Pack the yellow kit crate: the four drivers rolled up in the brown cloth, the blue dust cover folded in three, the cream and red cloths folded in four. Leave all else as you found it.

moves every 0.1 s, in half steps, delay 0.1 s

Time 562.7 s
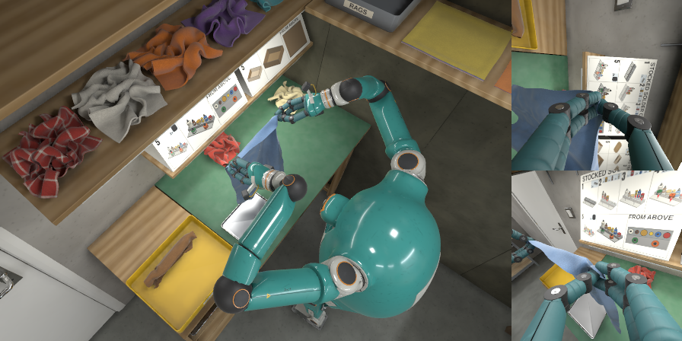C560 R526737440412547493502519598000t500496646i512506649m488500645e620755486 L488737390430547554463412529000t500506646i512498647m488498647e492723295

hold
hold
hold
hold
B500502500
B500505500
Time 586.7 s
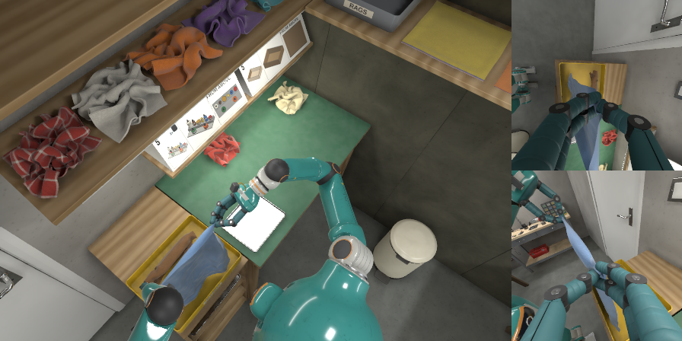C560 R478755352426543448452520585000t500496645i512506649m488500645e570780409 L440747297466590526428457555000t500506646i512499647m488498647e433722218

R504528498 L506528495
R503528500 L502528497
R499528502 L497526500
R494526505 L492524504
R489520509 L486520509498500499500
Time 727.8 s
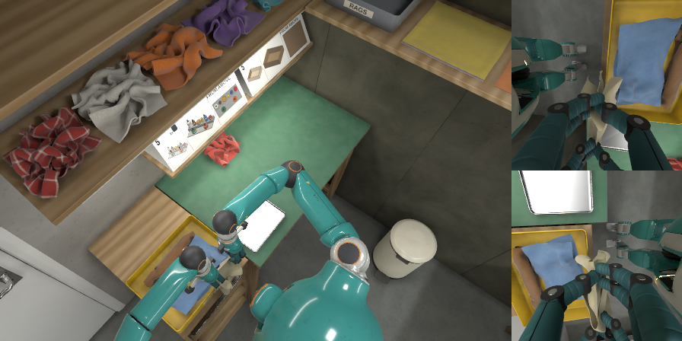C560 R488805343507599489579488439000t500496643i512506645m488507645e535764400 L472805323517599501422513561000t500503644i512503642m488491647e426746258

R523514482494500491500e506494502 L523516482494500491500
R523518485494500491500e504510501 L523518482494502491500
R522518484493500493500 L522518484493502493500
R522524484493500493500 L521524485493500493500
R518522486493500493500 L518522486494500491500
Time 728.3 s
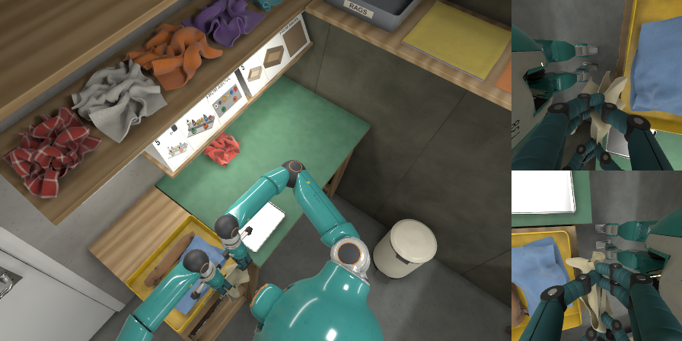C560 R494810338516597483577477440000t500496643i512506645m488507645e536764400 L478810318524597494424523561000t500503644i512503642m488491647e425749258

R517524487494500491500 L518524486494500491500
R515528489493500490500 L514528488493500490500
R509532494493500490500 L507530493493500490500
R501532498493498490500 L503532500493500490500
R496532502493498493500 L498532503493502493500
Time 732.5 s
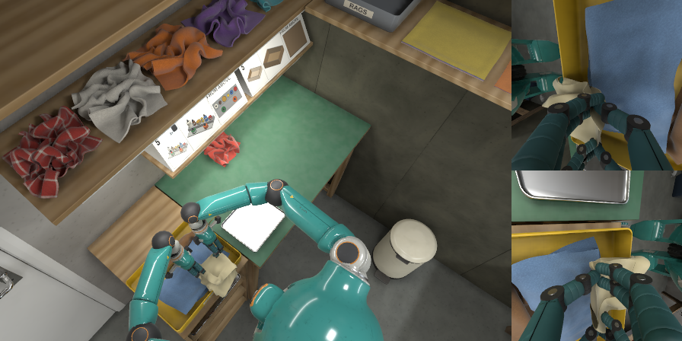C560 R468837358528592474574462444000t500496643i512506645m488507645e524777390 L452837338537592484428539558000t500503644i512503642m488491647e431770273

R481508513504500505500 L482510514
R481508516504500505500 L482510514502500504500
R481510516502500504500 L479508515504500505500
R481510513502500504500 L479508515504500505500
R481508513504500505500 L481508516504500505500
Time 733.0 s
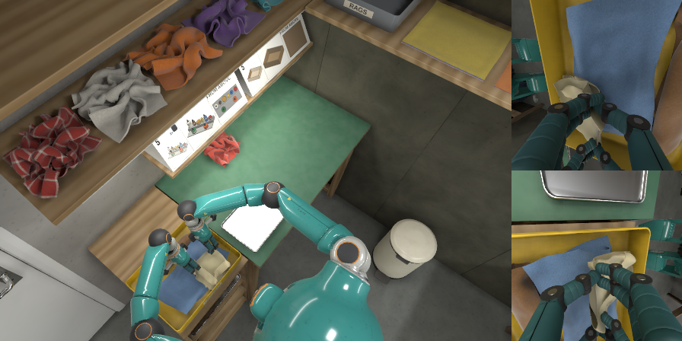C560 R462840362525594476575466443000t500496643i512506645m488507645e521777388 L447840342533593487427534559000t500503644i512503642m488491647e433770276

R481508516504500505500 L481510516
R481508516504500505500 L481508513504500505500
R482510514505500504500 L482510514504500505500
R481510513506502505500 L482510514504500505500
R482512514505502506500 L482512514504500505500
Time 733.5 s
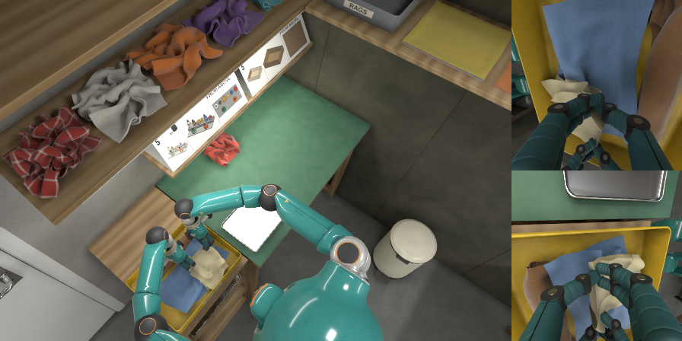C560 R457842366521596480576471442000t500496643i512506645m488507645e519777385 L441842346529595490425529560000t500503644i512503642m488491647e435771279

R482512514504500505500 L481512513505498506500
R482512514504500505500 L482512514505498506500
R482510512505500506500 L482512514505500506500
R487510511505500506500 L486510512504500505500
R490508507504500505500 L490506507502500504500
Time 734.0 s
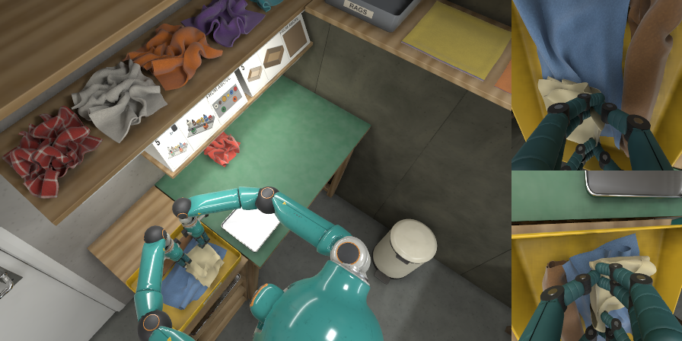C560 R452845370516597484577477440000t500496643i512506645m488507645e517778383 L436846350524597494424523560000t500503644i512503642m488491647e437773282

hold
L497500500502500501500
R500500500 L500500500
hold
hold
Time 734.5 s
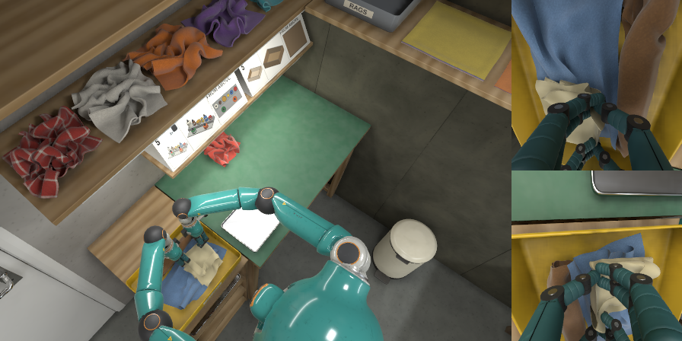C560 R451846371514598485577479440000t500496643i512506645m488507645e516778383 L436846350523597495423521561000t500503644i512503642m488491647e437773282

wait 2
R498506499 L502504501
R498510499 L502508501
R500508497497498500500 L502508501
hold
R500500500500500500500
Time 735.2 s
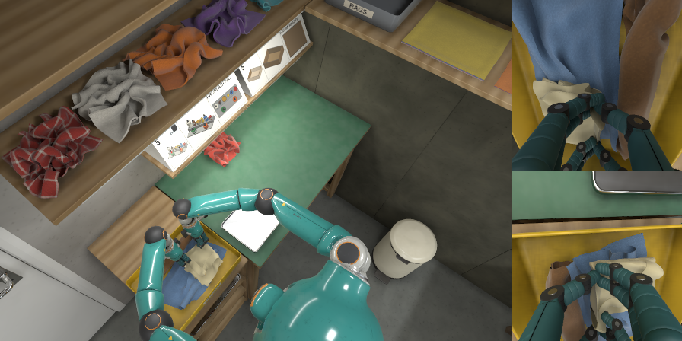C560 R451847370514598484578479441000t500496643i512506645m488507645e516779382 L436847351523597495423521561000t500503644i512503642m488491647e437774282

hold
Rt500512494
R501498498t500507496i500495497m500493497 L502500497t500489494i500500499m500513494
R505498496502502501500t500497501i500502501m500501500 L504498495t500499498i500494502m500506497
R506498495t500484503i500513502m500512502 L505498494502500501500t500515501i500480504m500492499
R506500495t500482503i500514502m500514502 L506500495t500519501i500479504m500488499
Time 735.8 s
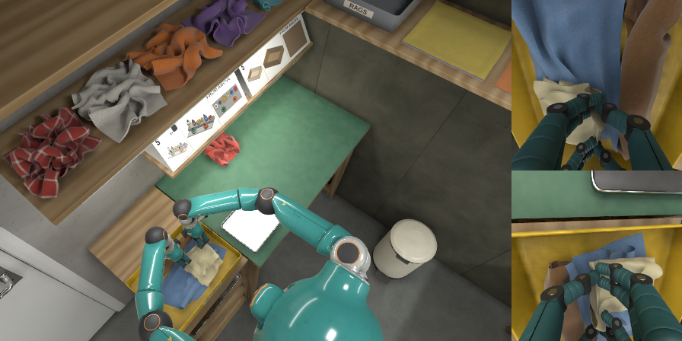C560 R452847370514598485577480440000t500496643i512507645m488507645e517779383 L436847350523597495423521561000t500503644i512501642m488491647e437773282

R504500498t500484502i500513501 Lt500521502m500487500
Rt500493500i500506500m500506500 Lt500510501m500492501
Ri500502500 Lt500502500m500498500
Rt500501500 Lt500498500
Lm500501500
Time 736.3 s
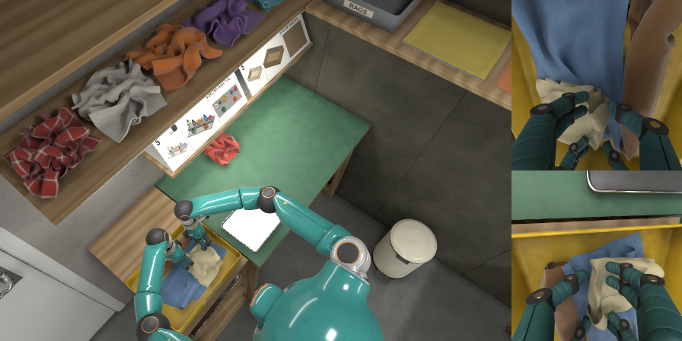C560 R452847370514598485577480440025t500478645i512520646m488520647e518779384 L437847349523597496423520561026t500523646i512481646m488479647e436773280

hold
R497500500t500499500 L499500502i500499500
R491498506502498501500t500499500 L493496507502500501500
R486492512505498504500t500498500i500501500m500501500 L487490511502500504500t500502500i500498500m500499500
R485478514506500509500 L485476511506500509500
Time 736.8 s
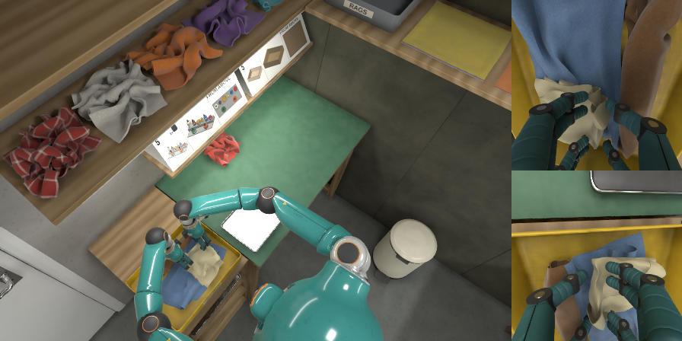C560 R451847370513598486578481440025t500478645i512520646m488521647e517779383 L436847350522598497423519561024t500521645i512480646m488480647e436773281

R489464512508500513500t500498500i500502500m500502500 L484464508509500514500t500502500i500498500m500497500
R499456509509500511500 L488456499509498514500m500498500
R506456502507500510500t500498500i500502500m500502500 L495456486506498509500t500502500i500498500m500498500
R515460496504500508500i500502500 L498460476504500508500
R522466494501500506500t500498500i500502500m500502500 L500466466t500502500i500498500m500498500
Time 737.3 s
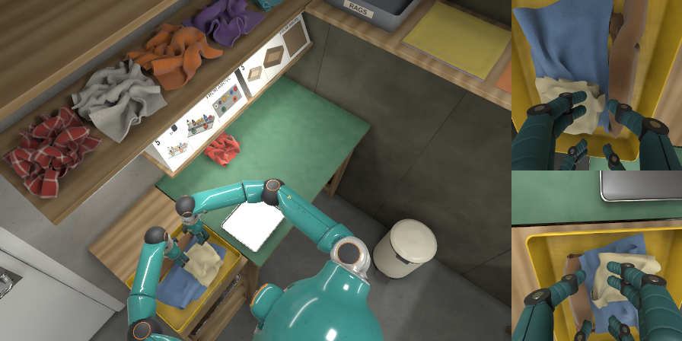C560 R450837373503600493579493439030t500476645i512523646m488523647e521773388 L433837350512599503421507561029t500524646i512477646m488477647e432766276

R525470493501500506500t500499500 L501470461502500504500
R525472493t500498500i500502500m500502500 L499470460501500506500t500501500i500498500m500498500
R525470493500500503500t500499500 L499470460t500501500
R525470493499500504500t500498500i500502500m500502500 L500472458500500503500t500502500i500498500m500498500
R525470493501500506500 L501470461502500504500
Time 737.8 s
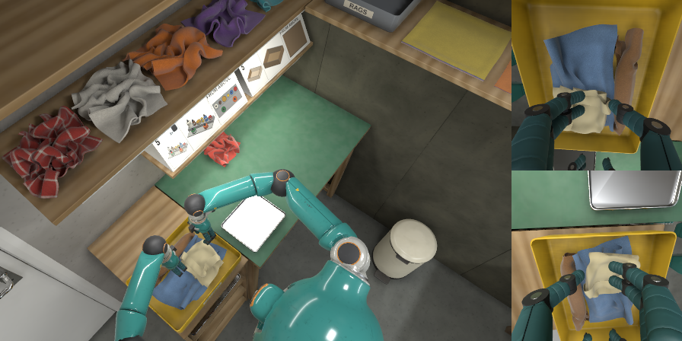C560 R457828371499600494579498439034t500474645i512525647m488525647e528769395 L433828339507600505421503561033t500526646i512475646m488475647e427759264

R525470493502500504500t500498500i500502500m500502500 L501470461501500506500t500503500i500498500m500498500
R524468495502500504500 L498468462t500502500i500498500m500498500
R525466496t500497500i500503500m500503500 L497468463500500503500t500503500i500497500m500497500
R525466496502500504500 L499466464502500504500
R524468498t500497500i500503500m500503500 L500468466502500504500t500502500i500497500m500497500
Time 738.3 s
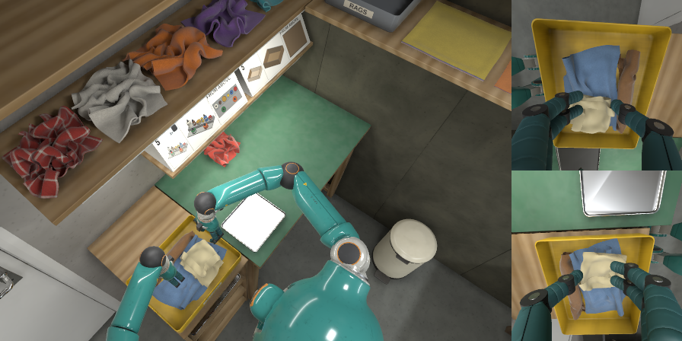C560 R463820369494600496579502439040t500471646i512528647m488528647e535765400 L432820329503600506421498561040t500529646i512472647m488472647e424753253

R520474500503500502500 L501474471503500502500
R513480499t500499500 L500480480i500499500
R506490499 L498490489502500501500e501486488
R503498500500500500500
hold
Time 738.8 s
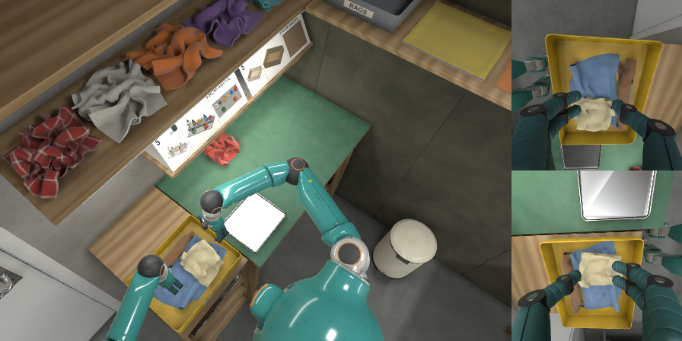C560 R467814369492600498579505439044t500469646i512530647m488530647e539761402 L432814323500600509421495561043t500531646i512470647m488470647e423748245

hold
L500506503498500499500t500499500i500501500m500501500
L501512506497500500500t500497500i500503500m500503500
L501520508497500500500t500494499i500504499m500505499
L502526511497500500500t500497500i500503500m500504500
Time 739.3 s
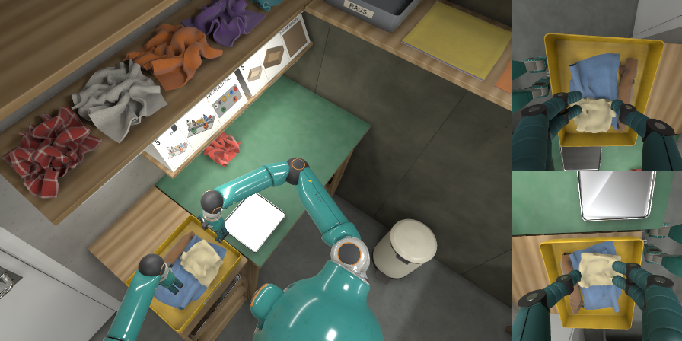C560 R467814369492600498579505439044t500469646i512530647m488530647e539761402 L432816324500600508421496561041t500529646i512471647m488471647e423749246

L502528511497500500500t500496499i500503499m500504499
L503528510497500500500t500490498i500507499m500508499
L503528510496500499500t500497500i500504500m500504500
L503530510496500499500t500497500i500502500m500503500
L500530510497500500500t500492498i500507499m500507498
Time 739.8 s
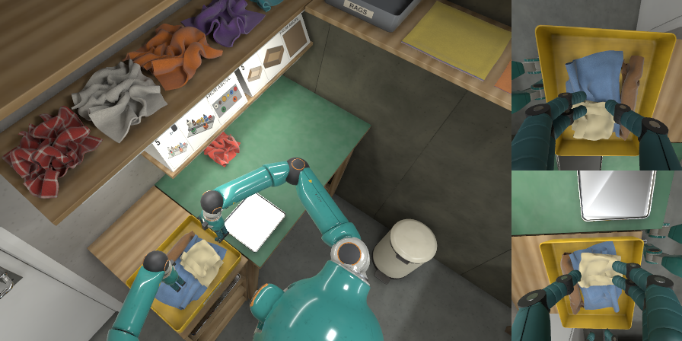C560 R467814369492600498579505439044t500469646i512530647m488530647e539761402 L433824327501600504421498561026t500521644i512478646m488479646e423752251

L503528510497500500500t500497501i500503501m500504501
L503528510494500501500t500497501i500503501
L503528507t500499502i500502501m500502501
L503530507497500500500i500504500m500503500
L503530507497500500500t500498499i500502499m500503499
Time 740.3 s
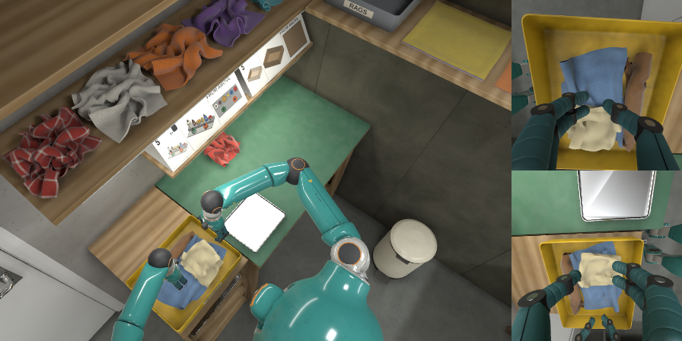C560 R467814369492600498579505439044t500469646i512530647m488530647e539761402 L434832329500600501421500561017t500517646i512482647m488483647e424757256

L504530505t500491497i500507498m500508498
L504528505t500497500i500504500m500504500
L504528505i500503501
L504530505t500500501i500502501m500501501
L504530505i500501500m500501500
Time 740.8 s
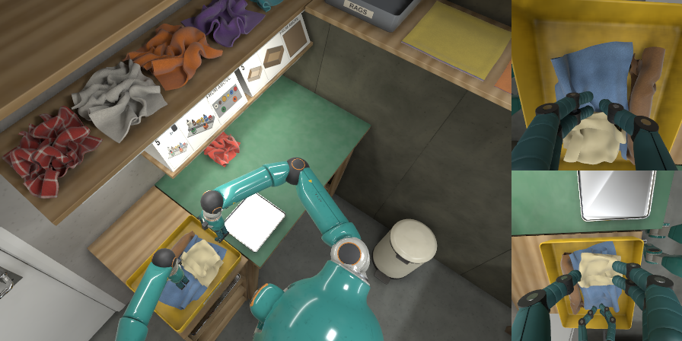C560 R467814369492600498579505439044t500469646i512530647m488530647e539761402 L435840331500600499421501561008t500512645i512487646m488488646e425761259

L502530504t500492497i500505498m500506498
L502530501t500498499i500502499m500502499
L504530498t500492497i500507498m500507498
L509524494t500501501i500499501m500499501
L515520489t500494498i500504499m500505499
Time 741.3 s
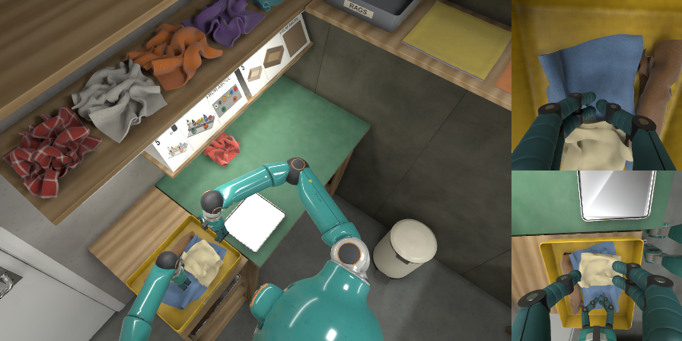C560 R467814369492600498579505439044t500469646i512530647m488530647e539761402 L436848331500600499421501561000t500506643i512492645m488493645e426766261

L519514484t500505503i500498502m500497502
L520506482
L523502482
L526502481
L524502480t500501500m500499500
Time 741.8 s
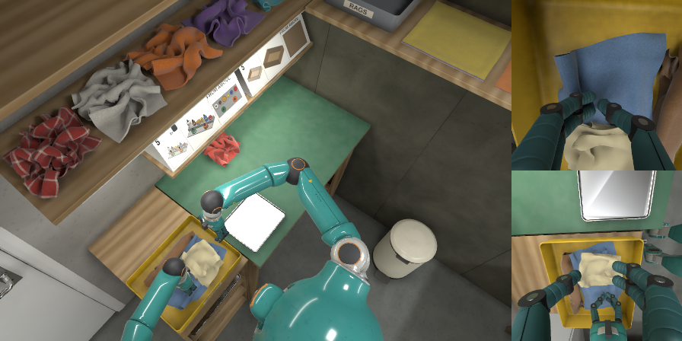C560 R467814369492600498579505439044t500469646i512530647m488530647e539761402 L441850327500600500421500561002t500510646i512491647m488491647e425767259

L523502482e496492492
L523502482
L523502482
L518502486
L514502491
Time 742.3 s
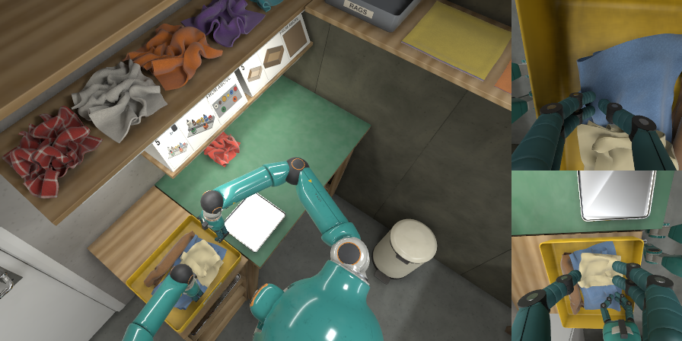C560 R467814369492600498579505439044t500469646i512530647m488530647e539761402 L448851322500600500421500561003t500511646i512490647m488491647e424766256

L508500496
hold
L500500500
hold
L501498498
L504490495
L505480494t500502500i500498500m500498500
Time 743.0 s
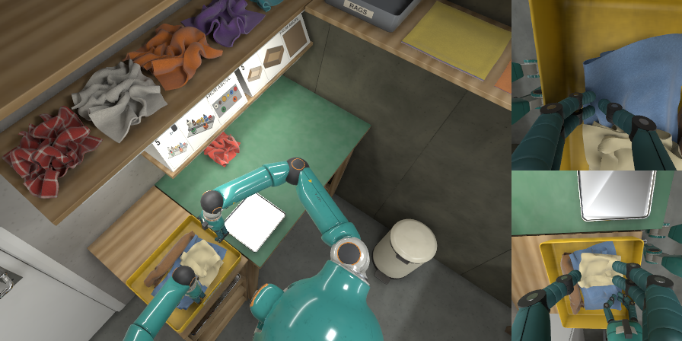C560 R467814369492600498579505439044t500469646i512530647m488530647e539761402 L449851320500600499421500561003t500511646i512490647m488491647e424766256

L502464494
L494452495t500504500i500496500m500496500
L486448499
L482448502t500503500i500496500m500496500
L477450501t500503500
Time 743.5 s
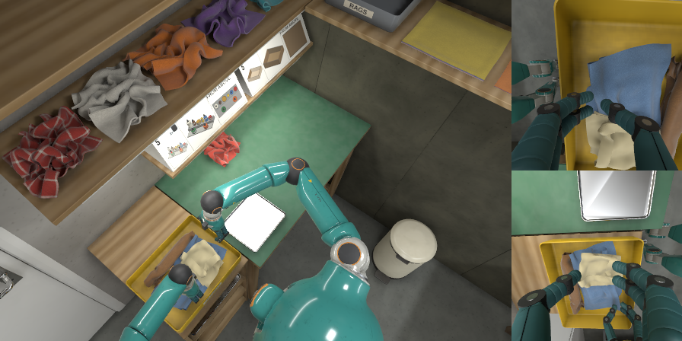C560 R467814369492600498579505439044t500469646i512530647m488530647e539761402 L448839319500600500421500561010t500514646i512487647m488487647e423761253

L476450502t500504500i500496500m500496500
L474452501
L474450501t500503500i500496500m500496500
L473452500t500504500i500496500m500496500
L470454501m500496500
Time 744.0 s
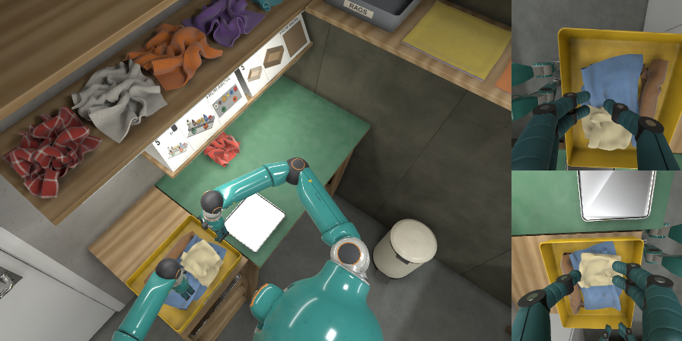C560 R467814369492600498579505439044t500469646i512530647m488530647e539761402 L441826320500600500421500561019t500519646i512482647m488482647e423753249

L468456497t500506500i500494500m500494500
L468458497t500503500i500497500m500496500
L474466496t500505500i500494500m500495500e503478490
L478478496i500496500
L487490498
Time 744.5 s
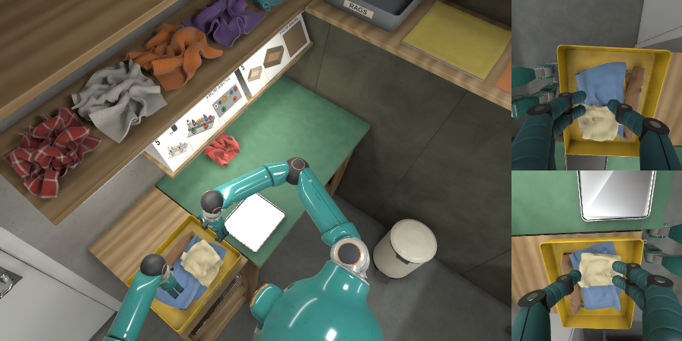C560 R467814369492600498579505439044t500469646i512530647m488530647e539761402 L433815319500600500421500561032t500525646i512476647m488476647e423748246

hold
hold
hold
B500499500
B500497500
B500494500
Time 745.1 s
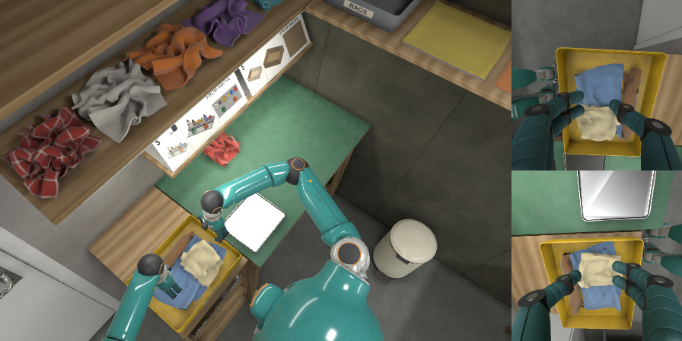C560 R467814369492600498579505439044t500469646i512530647m488530647e539761402 L432814319500600500421500561035t500527646i512474647m488474647e423747246

B501491500
B501487500
B501484500
B501481500
B501479500
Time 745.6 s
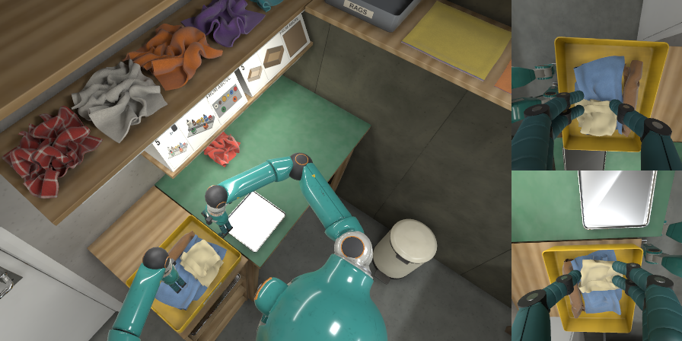C560 R471814374492600498579505439044t500469646i512530647m488530647e542761407 L436814324500600500421500561035t500527646i512474647m488474647e427747250

B501476500
B502474500
B502471500
B502469500
B502467500
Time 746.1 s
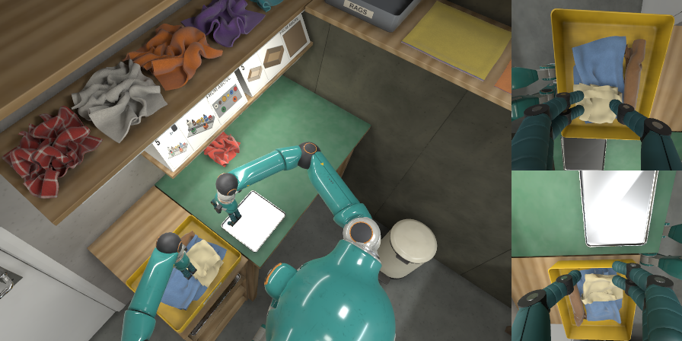C560 R479814386492600498579505439044t500469646i512530647m488530647e550761418 L444814336500600500421500561035t500527646i512474647m488474647e434747262

B502466500
B502465500
B502463500
B502462500
B502461500
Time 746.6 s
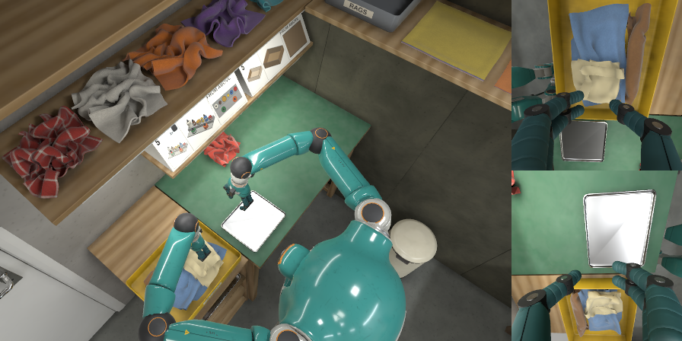C560 R490814402492600498579505439044t500469646i512530647m488530647e561761433 L455814352500600500421500561035t500527646i512474647m488474647e445747277

B502461500
B502461500
B502461499
B502461499
B502462500
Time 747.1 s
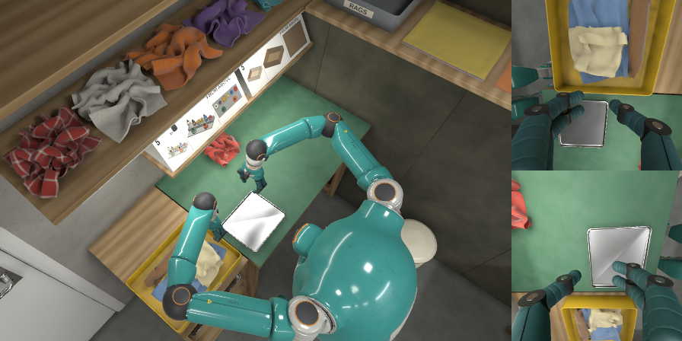C560 R503814420492600498579505439044t500469646i512530647m488530647e573761451 L467814370500600500421500561035t500527646i512474647m488474647e457747295

B502463500
B502464500
B502465500
B502467500
B502469500
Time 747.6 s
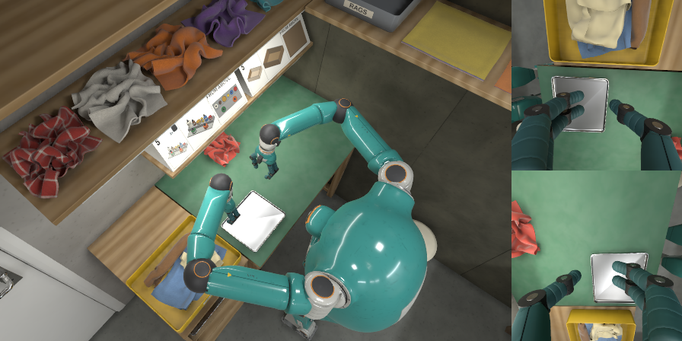C560 R514814436492600498579505439044t500469646i512530647m488530647e585761468 L478814386500600499421500561035t500527646i512474647m488474647e469747312

B502471500
B502474500
B501476500
B501479500
B501481500
